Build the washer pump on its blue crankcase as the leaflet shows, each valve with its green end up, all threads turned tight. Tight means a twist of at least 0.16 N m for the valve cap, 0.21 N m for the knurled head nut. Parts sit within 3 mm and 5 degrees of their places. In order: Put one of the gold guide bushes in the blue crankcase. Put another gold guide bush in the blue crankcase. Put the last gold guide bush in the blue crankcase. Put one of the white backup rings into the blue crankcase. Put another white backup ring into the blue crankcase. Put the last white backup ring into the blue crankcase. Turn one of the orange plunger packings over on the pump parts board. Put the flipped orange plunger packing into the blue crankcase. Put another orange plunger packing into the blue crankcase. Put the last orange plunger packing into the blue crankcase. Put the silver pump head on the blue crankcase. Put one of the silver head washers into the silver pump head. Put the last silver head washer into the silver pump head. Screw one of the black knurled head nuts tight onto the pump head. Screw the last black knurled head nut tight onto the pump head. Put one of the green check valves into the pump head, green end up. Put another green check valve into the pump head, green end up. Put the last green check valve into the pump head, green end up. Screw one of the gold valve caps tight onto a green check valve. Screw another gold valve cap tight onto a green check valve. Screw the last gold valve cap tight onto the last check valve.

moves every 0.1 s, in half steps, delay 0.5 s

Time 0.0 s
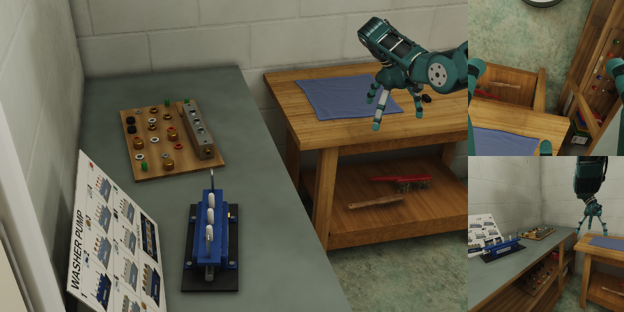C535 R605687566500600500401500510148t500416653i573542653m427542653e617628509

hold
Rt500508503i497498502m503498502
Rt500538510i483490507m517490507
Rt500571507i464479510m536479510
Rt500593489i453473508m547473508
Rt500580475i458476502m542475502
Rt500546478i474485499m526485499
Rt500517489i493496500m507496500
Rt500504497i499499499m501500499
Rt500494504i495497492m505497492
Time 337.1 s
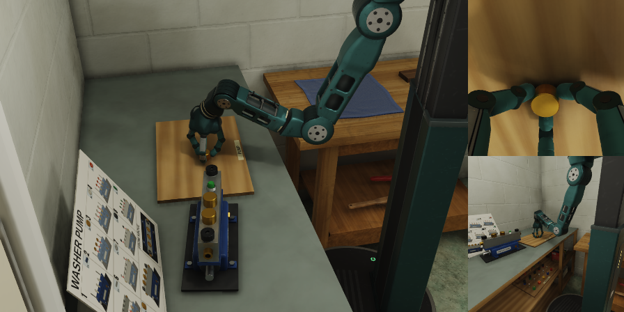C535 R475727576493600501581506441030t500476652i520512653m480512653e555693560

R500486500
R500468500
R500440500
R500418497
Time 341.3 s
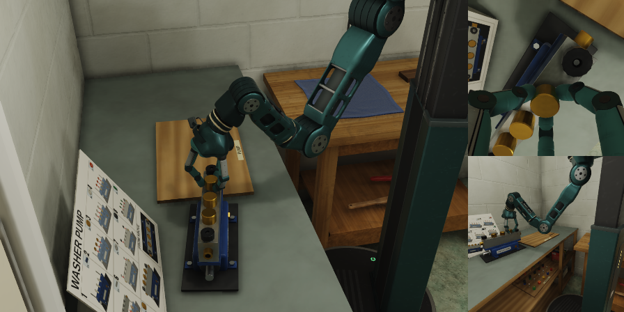C535 R483695500494600496600507507027t500478652i519511652m482511652e545683531

R487494452t500501500
R546502458
R551504510m503498499
R514500560i492495498
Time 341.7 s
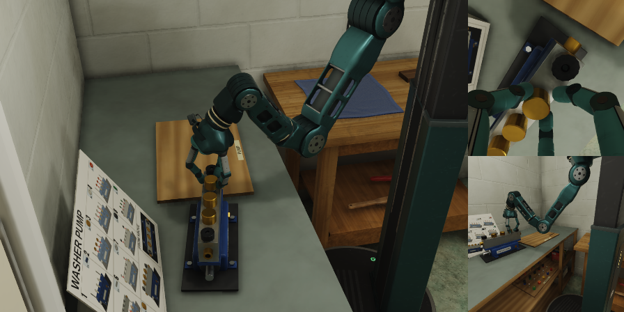C535 R483694503500600500600500508033t500475652i518510651m474515654e541681530

R465500540
R442500485t500509497i499499500
R483500452
R545504457t500501500m509495497
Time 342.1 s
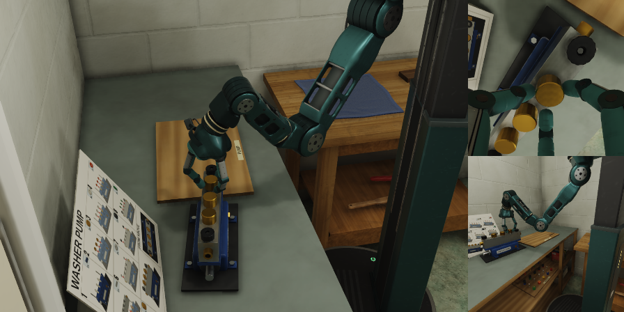C535 R486693498499600500600501508035t500472653i523513652m480511652e543681528

R553504509t500499500i495497498
R516500559i491495497m501500500
R465502540i496498498
R440502486t500509498i499500500
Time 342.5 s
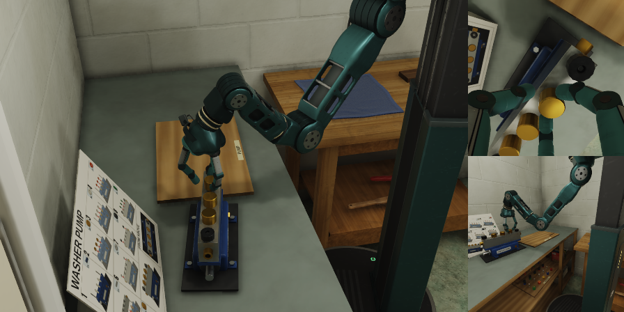C535 R480693499500600501600500508035t500477651i525514653m478513653e539678527

R484500454t500504499
R546504458t500501500m508495497
R553504509t500499500
R516500559i492495497m501499499
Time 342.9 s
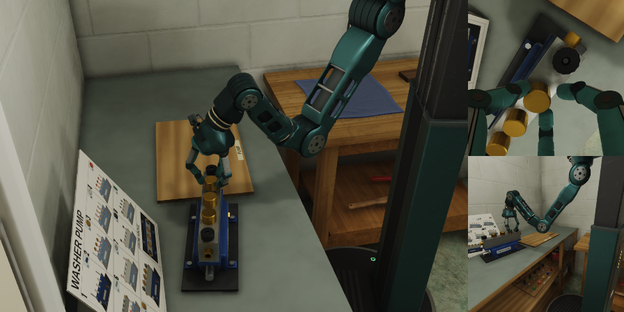C535 R484693503500600500600500508034t500474652i519511651m476514653e541681530

R465502540
R442502485t500509498i499500500
R484500454t500504499m505497499
R545504457t500501500m509495498
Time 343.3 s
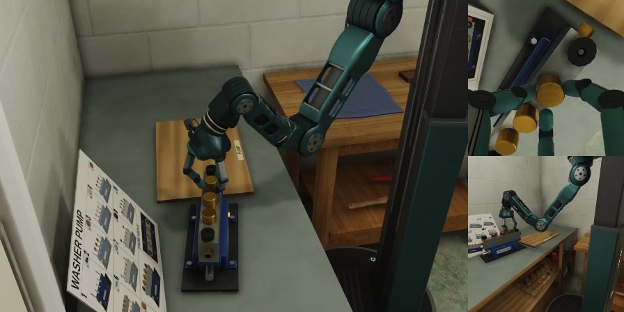C535 R485693498499600500600501508034t500472653i523513653m481511651e543681528

R552504507t500499500
R516500559i491495497m501499500
R467500542i496498498
R440502486t500509497i499500499m499501500
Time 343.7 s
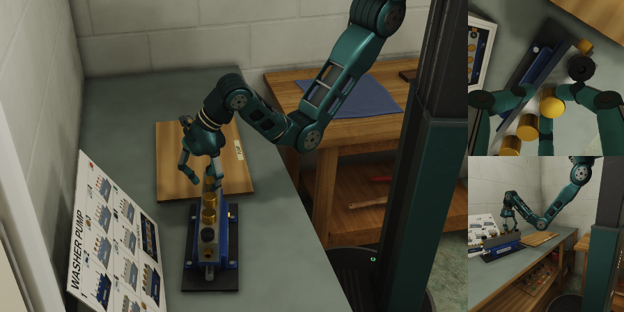C535 R480693499500600501600500508034t500477652i524514653m478513652e539679528

R483500452t500504499i501500500
R546504458t500501500m509495497
R553504509
R516500559t500499500i491495498m501499499
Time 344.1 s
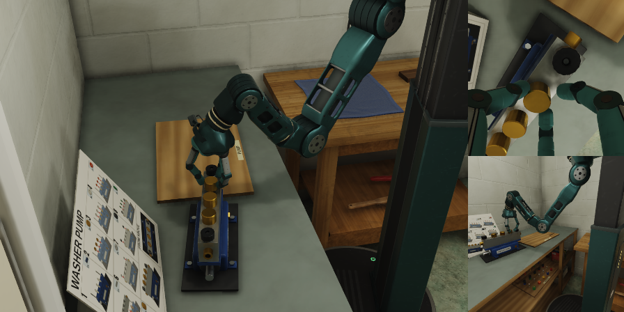C535 R484694503500600500600500508034t500474652i519511651m476514653e542681530

R467500542i496498499m499500500
R442500485t500509497i499499500
R483500452t500504499
R545504457t500501500m509495497
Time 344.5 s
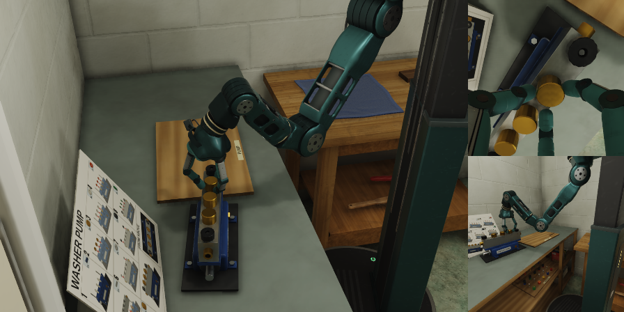C535 R485694498499600500600501508034t500472653i523513652m481511651e543681528

R553504509t500499501m505497499
R516500559i491495498m501499500
R465502540i496498499
R442502485t500509497i499500499
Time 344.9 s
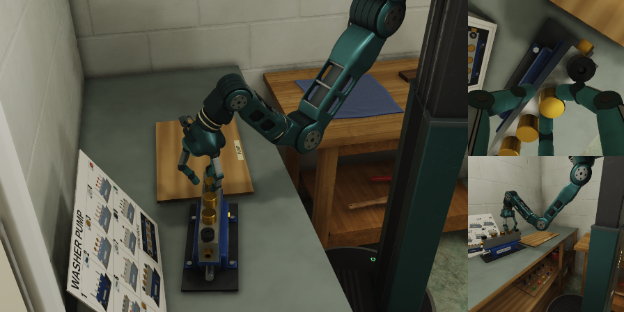C535 R480694499500600501600500508035t500477651i524514653m477513652e540679528

R484500454t500504499i501500500
R545504457t500501500m509495497
R552504507t500499500
R519498559i491495497m501500500
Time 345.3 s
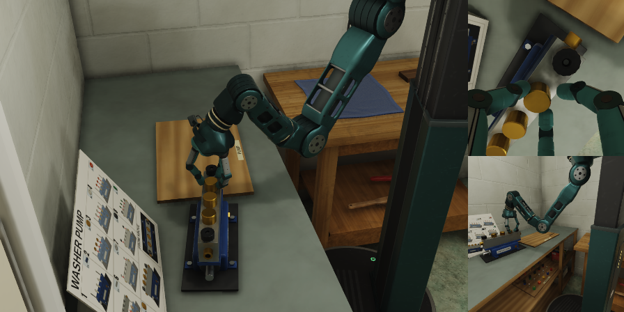C535 R484694503500600500600500508034t500474653i519511652m476514653e542681531

R467500542
R440502486t500509497i499499499
R484500454t500504499
R546502458t500501500i501500501m509495497
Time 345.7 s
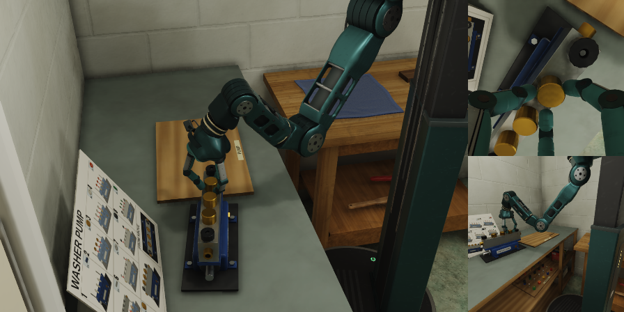C535 R486694500499600500600501508035t500470654i522513652m481511651e543681528

R552502507
R516498559t500499500i492495498m501499499
R467500542
R440500486t500509497i499499499
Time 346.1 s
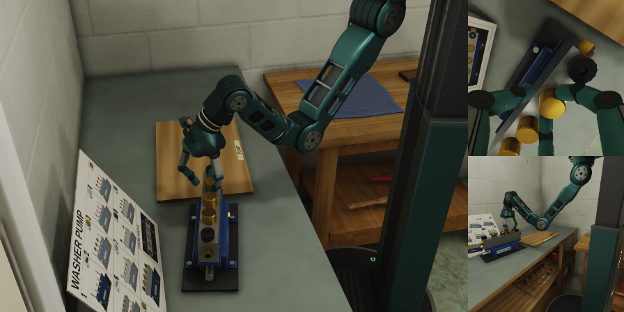C535 R480694500500600501600500508034t500477651i524514652m478513653e540679528

R484500454m505497499
R545502457t500501500m509495497
R552502507t500499501
R518498558i491495498m501499500
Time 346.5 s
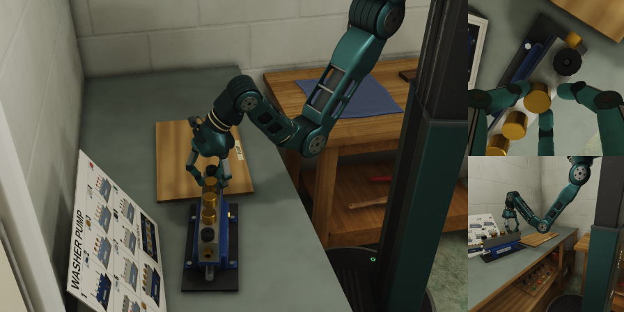C535 R484695503500600500600500508034t500474652i520511652m476514653e542682531

R467500542i496498499
R440500486t500509497i499500500
R484498454
R545502457500500500500t500501499m509495496
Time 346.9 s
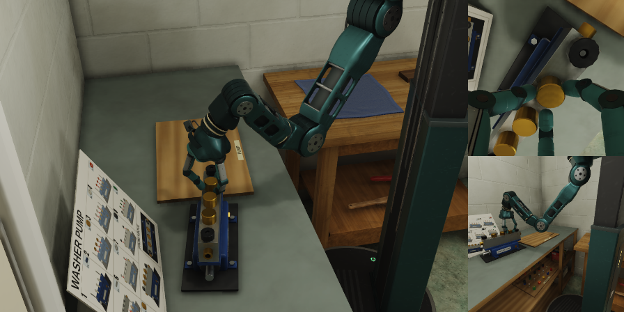C535 R485694498499600500600501508034t500473653i523513652m481511651e543681528

R552502507498492501500t500499500m504498498
R522498559498484501500i491495497m501500499
R495500545502476499500t500504499m499500500
R484502500500470497500t500510498i499499500m499500501
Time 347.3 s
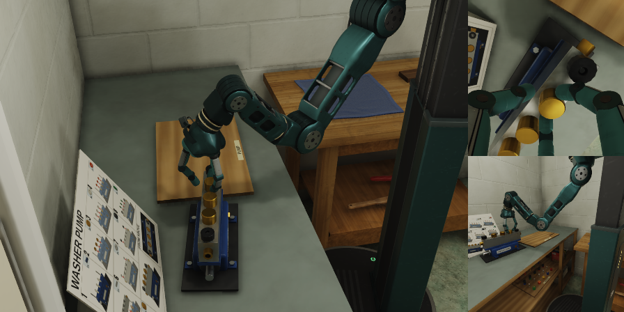C535 R482694499500600501600500508035t500478651i527515654m479512652e540679528

R487500477500478500500t500505498i497498499m504498499
R491500479500492500500t500506497i492496497m512493495
Rt500501499i496498498m508496497
Rt500498501i499500500m503499499
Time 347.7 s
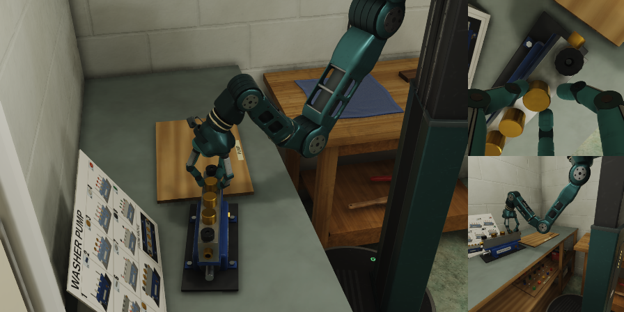C535 R485694504499600500598501519034t500470653i519511651m480511651e543683532

Rt500498501i497499499m503500499
Ri495498498m506499498
Rt500505498i494497498m506496498
R498502497t500515494i483490491m518490491
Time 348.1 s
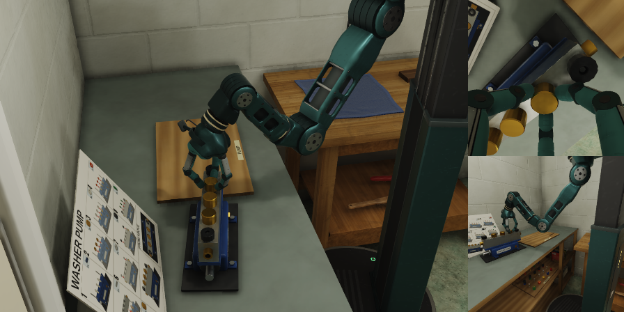C535 R483695500500600501596500528029t500475651i519511651m481511651e541681531

R499504498t500525487i470483479m530483479
Rt500529483i464479471m536479471
hold
R499500498500500500500m534480473
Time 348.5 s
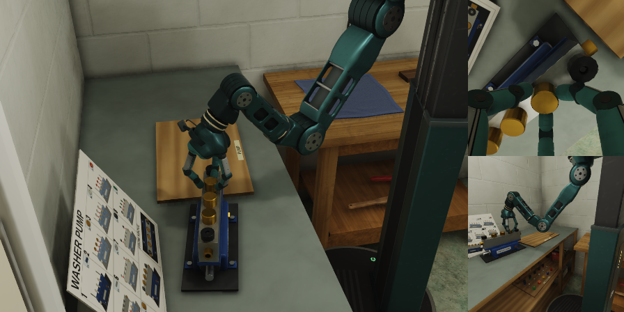C535 R483694501500600500596500528030t500474652i519511651m481511652e541681531

hold
hold
hold
hold
Rt500525486i467481476m531482477
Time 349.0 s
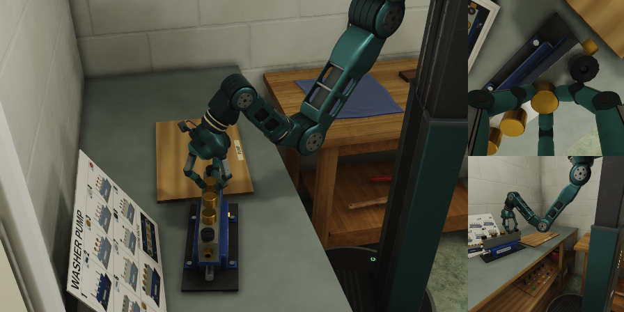C535 R484695500500600500596500529026t500477651i518510650m483510650e542682531

Rt500512495i484491492m516491492
Rt500501500i499500500m501500500
Rt500501500
R497500500
R498500501500506500500t500502499
R500500500500514500500
R499500498500518500500
R500500500500520500500t500503499i497498499m504498499
R500500500500520500500i496498499
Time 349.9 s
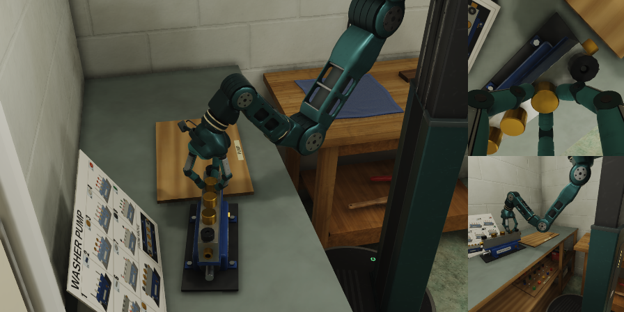C535 R483695500500600500596500528030t500475652i520511651m481511652e542681531

R500502500500520500500t500503499m505497498
R500500500500514500500i495497498
Rt500504498m505497497
Ri495497498m506497497
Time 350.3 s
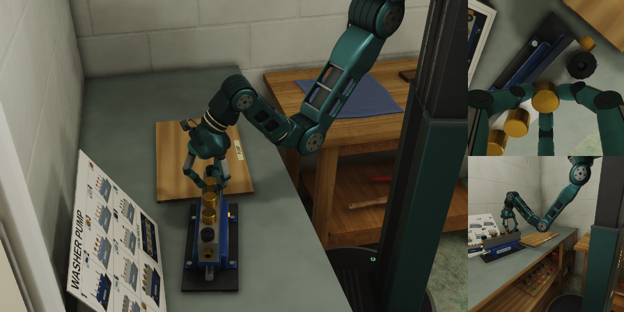C535 R483694500500600500599500517030t500475651i520511651m481511652e542681530

R498500501
Ri494497497
Rm507496497
R502500509t500504499i494496497
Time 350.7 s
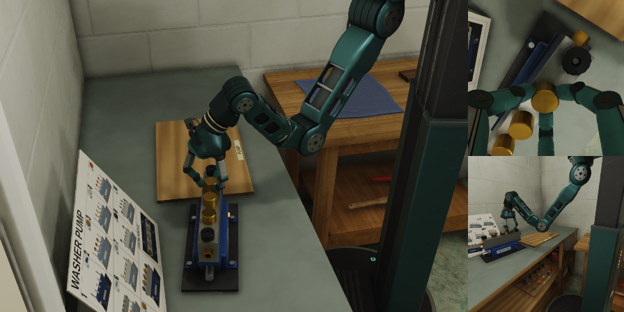C535 R484695500500600500600500507029t500476651i519511651m482511651e542681529

R511498530t500505499
R507498538i494496497
R469500506i498499500m510494496
R450500469t500507497i503501501m513492494
R494498451i504502502m517490493
R544502465t500499500m518489492
R545504521t500498501i491495497m513493494
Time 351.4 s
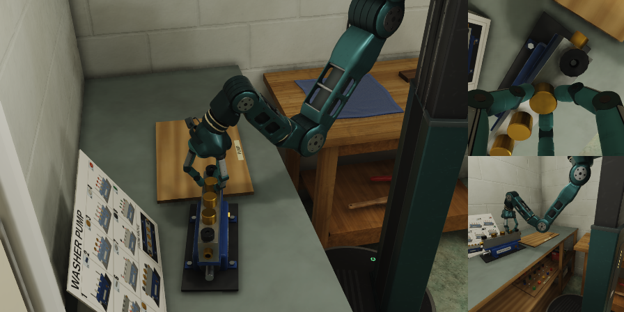C535 R484694503500600499600500507029t500474652i515508649m479512652e543682531

R508500558i488493496m504498498
R461504531i492495497m500500501
R445502485t500510497i498499499m504497498
R493502459t500506498i501501500m510494496
